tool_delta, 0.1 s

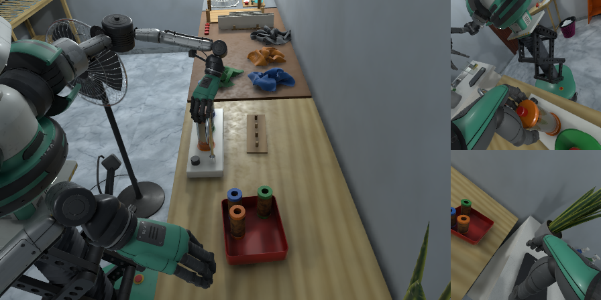R -110 502 270, 0 100 0, 100 0 0, 96, tips 15 -12 123, 21 106 124, 4 106 125, -13 107 122, -28 104 102. L -106 622 899, -1 100 0, 52 0 86, 63, tips 16 -8 125, 21 -86 126, 4 -85 126, -13 -78 122, -28 -81 110. Base. Camera 806, -3 66 75, 100 4 0

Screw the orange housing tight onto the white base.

R500500500t500500500 L500499500500500493507t500504499i500497499m500496499r500489500l501492500 B500500500
